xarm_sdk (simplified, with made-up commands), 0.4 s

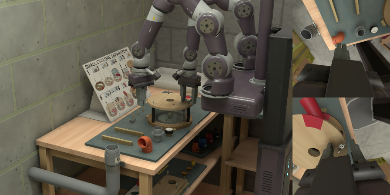R 288 -86 136, 1 0 -100, -98 18 -1, 49. L 365 232 216, 0 0 -100, -48 -88 0, 2. Base. Camera -494 1801 876, 44 -83 -34, -88 -47 0
right.set_servo_cartesian([288.4, -86.3, 136.3, -179.7, 0.3, -100.6])
right.set_gripper_position(440)
left.set_servo_cartesian([364.5, 232.1, 216.0, 179.8, 0.1, -28.6])
left.set_gripper_position(21)
base.move(0.0, 0.0, 0.0)

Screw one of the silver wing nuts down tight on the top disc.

right.set_servo_cartesian([287.9, -86.7, 137.9, -179.7, 0.0, -44.8])
left.set_servo_cartesian([364.2, 232.1, 216.1, 179.9, 0.1, -28.6])
left.set_gripper_position(56)
base.move(-0.1, 0.1, 0.0)
